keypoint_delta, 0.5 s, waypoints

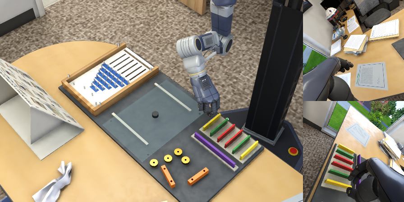R 158 1088 894, 1 100 -3, 47 -3 -88, 14, tips 15 32 124, 24 61 126, 6 61 126, -10 40 66, -21 39 60. L 497 776 638, 0 100 0, 58 0 82, 96, tips 15 12 123, 21 -106 124, 4 -106 125, -13 -107 122, -28 -104 102. Base. Camera 1189, -3 76 65, 100 4 0

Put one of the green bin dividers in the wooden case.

R537517470499500492506500508t500500500i500500500m500499500r500500501l501500500 L500500500 B500500500
